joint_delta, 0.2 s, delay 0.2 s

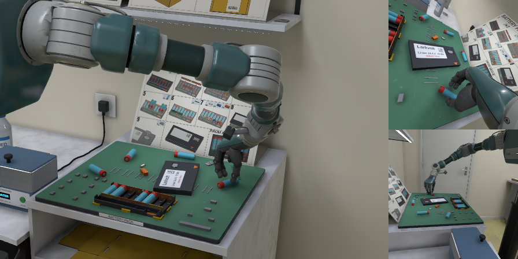R joints 70 60 -104 71 136 -39 -79, 541 -320 44, 0 1 -100, 52 86 0, 27, tips 15 26 124, 24 68 125, 6 69 125, -10 40 66, -21 39 59. Torso joints 834. Base. Camera -780 -726 677, 88 34 -34, 37 -93 4

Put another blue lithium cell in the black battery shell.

R486485488477532511466497t500501500i500499500m500498500r500501500l500500500 B500500500
